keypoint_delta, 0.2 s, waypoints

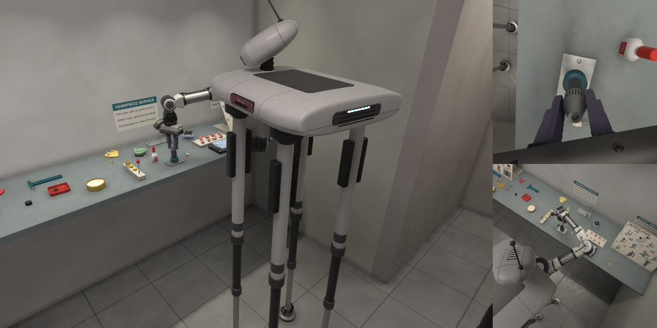R -365 654 1488, 0 100 0, -92 0 40, 27. Base. Camera 1595, 0 45 89, 100 -1 0

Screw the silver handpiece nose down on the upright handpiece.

R500500500511500496491500505 B500500500
